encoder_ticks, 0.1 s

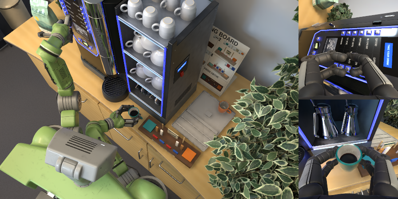R joints -66 8 27 72 68 121 -58, 476 110 112, 83 -42 -36, -43 -90 4, 46, tips 19 -29 146, 18 33 146, -18 33 146, -18 -32 146. L joints 33 35 57 83 134 140 -60, 565 473 538, 83 39 -41, 40 9 91, 0, tips 1 0 147, 18 -11 108, -18 -11 108, -18 11 108. Torso joints 703. Base. Camera -19 -275 1493, 39 23 -89, 47 -88 -2
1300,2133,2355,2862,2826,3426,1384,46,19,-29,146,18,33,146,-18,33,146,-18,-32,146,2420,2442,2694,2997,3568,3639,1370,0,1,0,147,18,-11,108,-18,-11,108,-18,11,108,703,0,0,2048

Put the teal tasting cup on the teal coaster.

1307,2147,2359,2827,2754,3522,1363,31,19,-12,141,18,7,139,-18,4,138,-18,-5,138,2420,2442,2695,2997,3567,3640,1370,0,0,1,147,18,-12,109,-18,-12,108,-18,12,108,703,0,0,2048
